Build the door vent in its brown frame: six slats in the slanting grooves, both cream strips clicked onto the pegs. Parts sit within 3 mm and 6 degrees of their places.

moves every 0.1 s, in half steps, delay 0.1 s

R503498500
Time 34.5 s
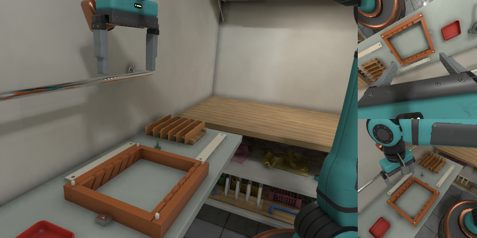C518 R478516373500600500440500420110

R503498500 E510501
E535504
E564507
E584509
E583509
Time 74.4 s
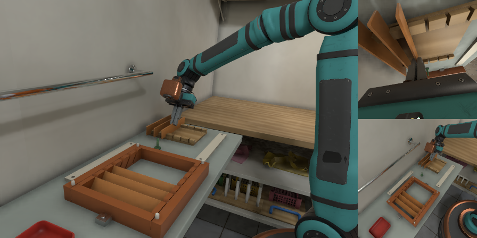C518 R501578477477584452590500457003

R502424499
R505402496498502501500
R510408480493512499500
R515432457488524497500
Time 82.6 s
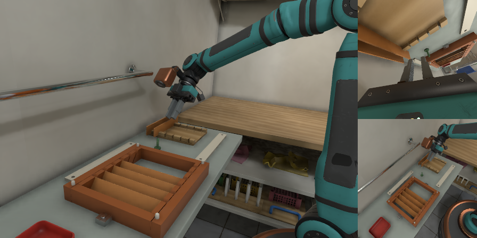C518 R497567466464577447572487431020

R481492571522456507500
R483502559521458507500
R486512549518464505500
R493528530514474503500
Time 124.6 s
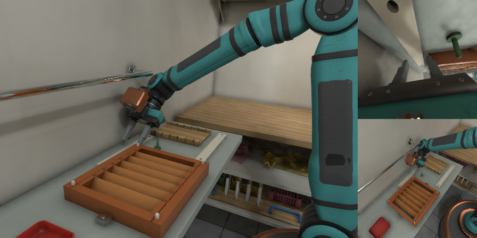C518 R467581434464570438590509458046

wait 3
R502504499
R502510499
R502516499
R502516499
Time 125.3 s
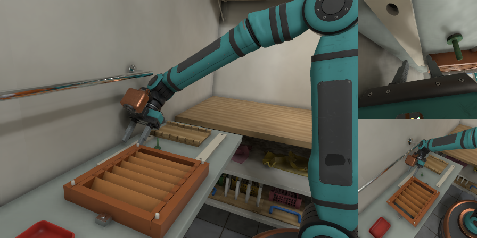C518 R467582434464570438590509458046

R502512499
hold
hold
R502498499503500501460
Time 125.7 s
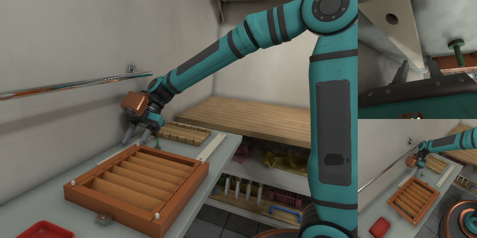C518 R467585434464570438590509458046

R502498499503500501460
R502498499500500500466
R502498499500500500500
hold
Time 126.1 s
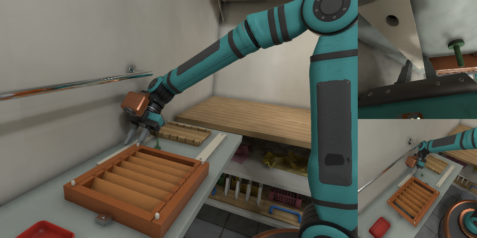C518 R467585434464570439590510458030

hold
R502486499502500504500
R504474498503502507500
R508460494509502514500
R513450490512504521500
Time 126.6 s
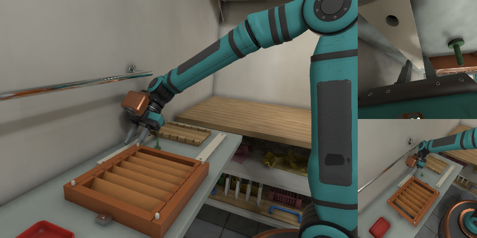C518 R467583434463570439590511458030

R511442477513504523500
R510434464513504523500
R507428441510504517500
R505428415508504512500
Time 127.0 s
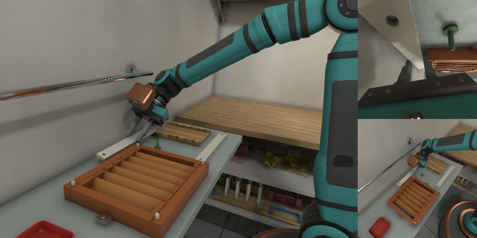C518 R469575432454570445587524457030

R501440388501502502500
R494460371496500491500
R484490367488498481500
R478516372484496477500
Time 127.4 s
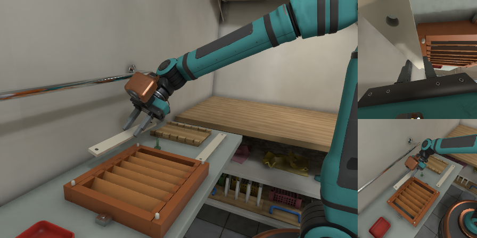C518 R469566416451570447586527457030

R479530396484496477500
R484530423486496480500
R490520453
hold
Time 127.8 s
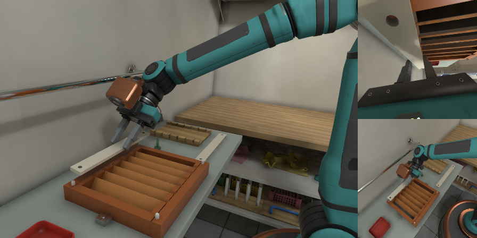C518 R466568400460571442589515457030

hold
hold
hold
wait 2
R497502504497500499500
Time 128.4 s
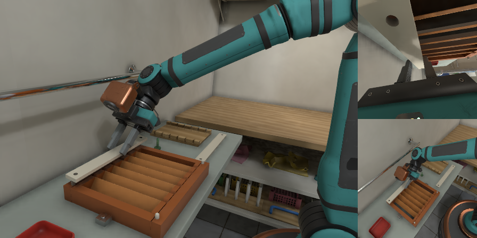C518 R465571396463571439590510457030

R492504506496500497500
R488508508496500495500
R487508506497500493500
R491508504
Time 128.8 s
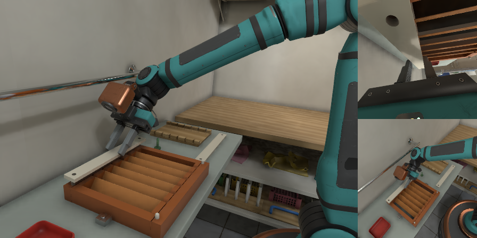C518 R463572397465570438590507457030

R496506502498500496500
R501508502498500496500
R503508501
R503508501498500496500
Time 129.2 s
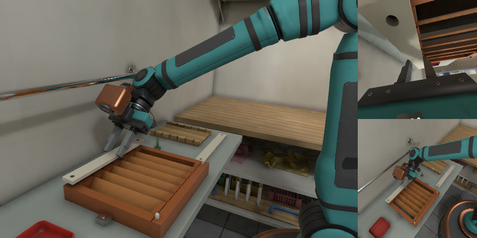C518 R462573397466570438590505457030

R502506499
R500504500498500496500
R500504500
R501504502498500496500
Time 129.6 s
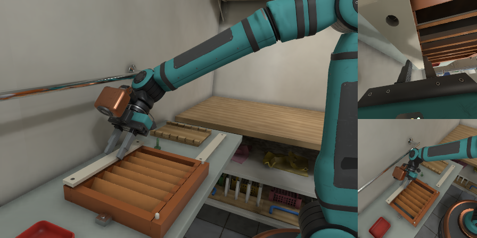C518 R462575397468571437590503457030

R503504501498500496500
hold
R502502499
R502500499
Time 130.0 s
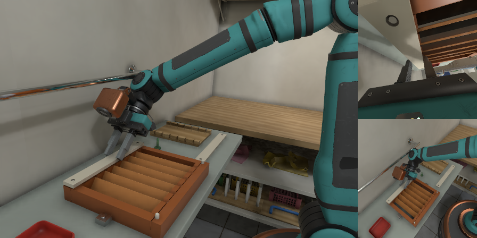C518 R462576397470570436590500457030

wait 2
R502502499
R502508499
R502512499
R502516499
R502520499500500500500
R502524499
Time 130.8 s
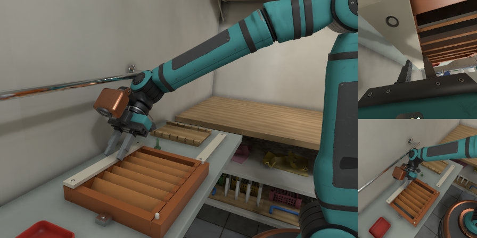C518 R462576397469570436590500457030

R502526499
hold
hold
R502514499
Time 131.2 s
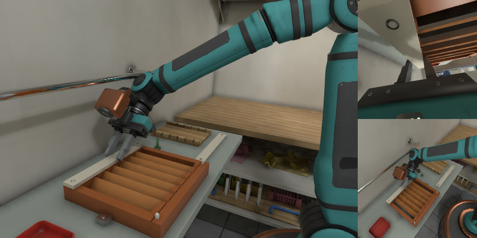C518 R462576397469569434590500457030

R502506499
R502500499
R502494499
hold
hold
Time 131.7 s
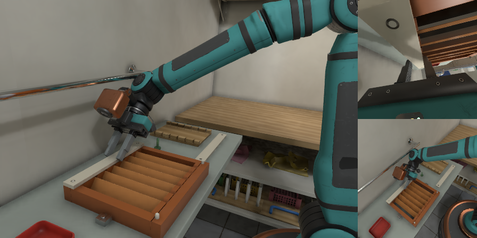C518 R462576397469569435590500457030

hold
R501492502502500499516
hold
hold
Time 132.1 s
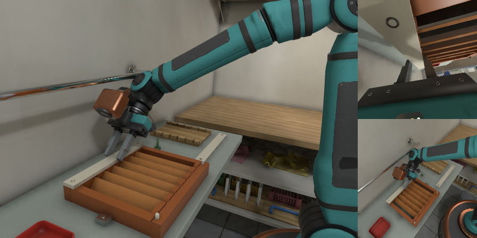C518 R462576397469570436590500457040

R502498499
hold
hold
hold
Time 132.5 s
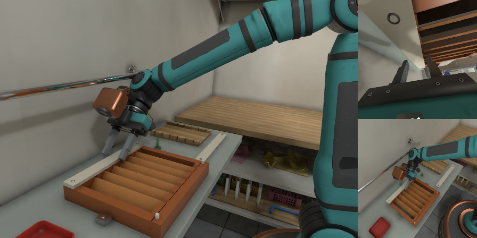C518 R462575397470571436590500457046

R504490500503500505500
R507480501505500511500
R521468508508500512500
R541462520509500509500
R570462540510500502500
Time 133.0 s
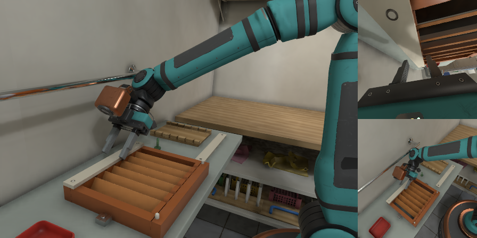C518 R463574397467571437590504457046

R597468556511500495500
R616478567512500492500
R626488573511500490500
R629498576509500491500
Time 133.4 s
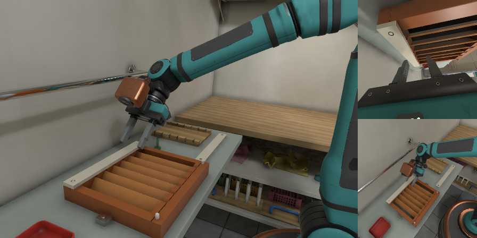C518 R475568405467574441590506457046

R629506576509500491500
R627510577509500491500
R627514577509500491500
R625518578509500491500
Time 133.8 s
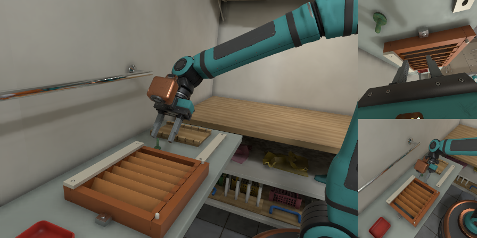C518 R495569417470578445590505457046

R626522580509500491500
R624526581508500489500
R621530582508500489500
R614534581508500489500
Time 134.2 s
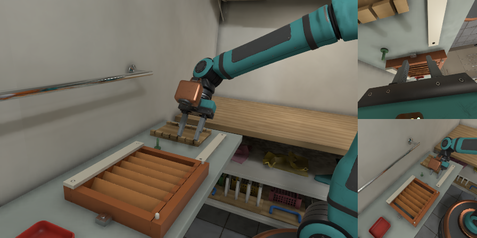C518 R515572429473581449590503457046

R605536577507500492500
R585532564507500492500
R562526548
R538518529
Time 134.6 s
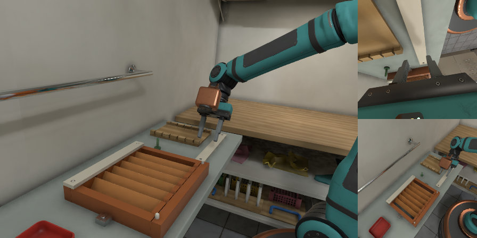C518 R532577442476584452590501457046

hold
hold
R503498501502500499500
R502498499
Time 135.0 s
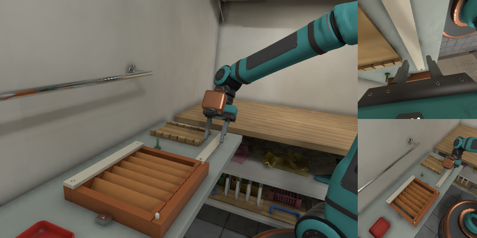C518 R536580445478585453590500457046

hold
hold
R500510500
R497522499
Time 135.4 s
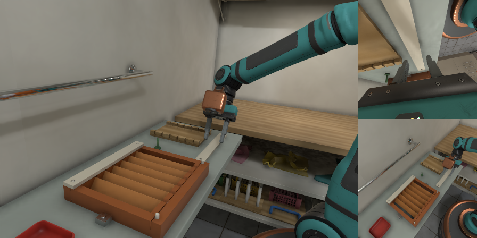C518 R536580445478586453590500457046

R497532499
R497532499
R502522499
R502512499
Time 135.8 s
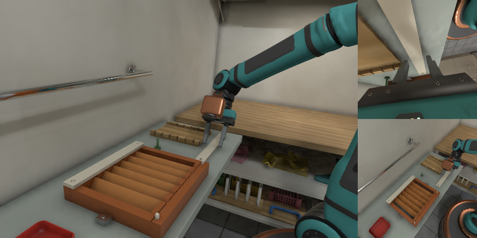C518 R536585446478586453590500457046

hold
R502500499502502499460
R502498499502500499460
R501498497500500500463
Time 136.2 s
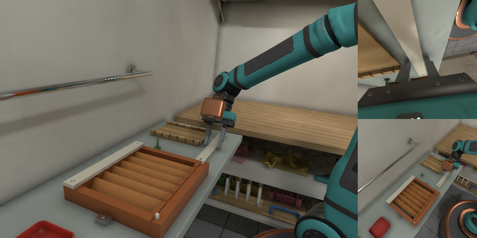C518 R536586446478586453590500457030

hold
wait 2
R499482494
R496466486
R487442464498500501500
